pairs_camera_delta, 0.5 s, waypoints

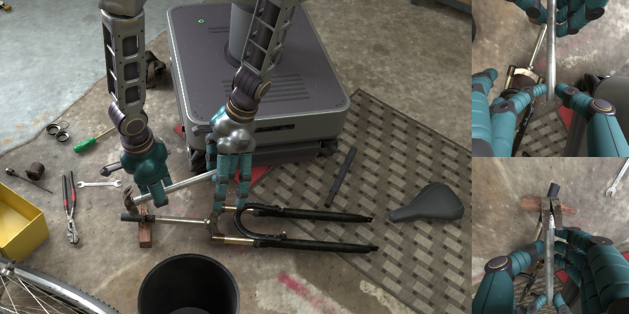R -231 104 1526, 9 59 81, -36 -73 57, 14, tips 0 -25 231, 37 17 234, 0 17 234, -37 17 234. L -63 41 1545, -31 68 66, -37 -73 58, 15, tips 0 24 231, 37 -125 232, 0 -20 234, -37 -125 232. Camera 1402, 7 -64 -76

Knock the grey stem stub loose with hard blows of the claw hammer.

R: position x=-3 y=-28 z=-39 rotation rx=-2.1 ry=-11.3 rz=+8.9 grip=-14 thumb thumb_x=+0 thumb_y=+18 thumb_z=-7 index index_x=+0 index_y=-8 index_z=-3 middle middle_x=+0 middle_y=-9 middle_z=-4 ring ring_x=+0 ring_y=-10 ring_z=-4 | L: position x=-2 y=+1 z=-1 rotation rx=+0.0 ry=+0.3 rz=+0.3 grip=-15 thumb thumb_x=+0 thumb_y=-17 thumb_z=-7 index index_x=+0 index_y=+0 index_z=+0 middle middle_x=+0 middle_y=+27 middle_z=-12 ring ring_x=+0 ring_y=+0 ring_z=+0
